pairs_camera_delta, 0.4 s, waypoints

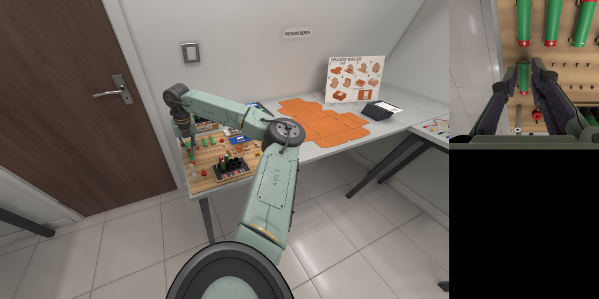R -159 -3 674, 0 71 70, 94 -25 25, 22. Base. Head 4 44. Camera 517, 0 -72 -70

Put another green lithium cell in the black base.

position x=+0 y=+17 z=+17 rotation rx=+0.0 ry=-0.4 rz=-0.3 | base forward=+0 left=+0 turn_left=+0.0 | head pan=-0.1 tilt=+0.0
